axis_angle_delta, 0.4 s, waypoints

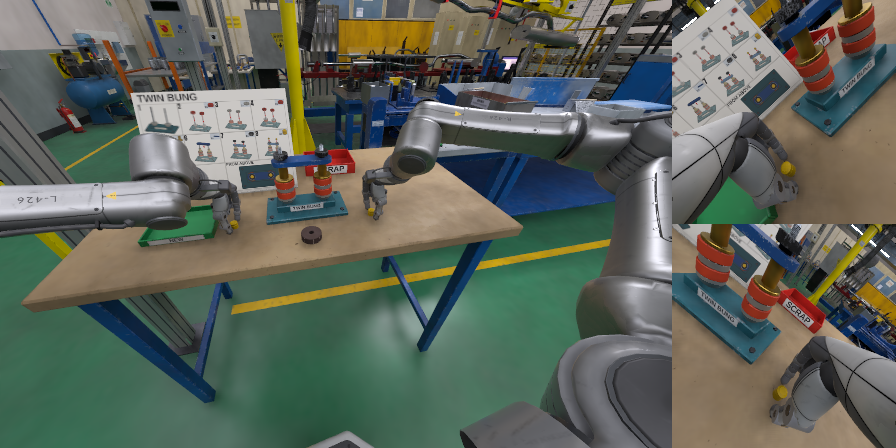R 586 -273 16, 0 0 -100, 100 0 0, 20, tips 14 25 134, 16 75 135, 7 47 80, -11 43 71. L 643 86 16, 0 0 -100, -95 30 0, 20, tips 14 -25 134, 17 -75 135, 7 -47 80, -11 -44 71. Base. Camera 137 -27 371, 74 -24 -63, -30 -95 0

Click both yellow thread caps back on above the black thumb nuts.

right position: 0.1 0.0 0.0; gripper: 1.2; thumb: 0.1 0.4 0.0; index: 0.0 -0.7 0.0; middle: 0.0 0.0 0.0; ring: 0.0 0.0 -0.1
left position: 0.0 0.0 0.0; gripper: 1.3; thumb: 0.1 -0.4 0.0; index: 0.0 0.6 0.0; middle: 0.0 0.0 0.0; ring: 0.0 0.0 -0.1
base: 0.0 0.0 0.0
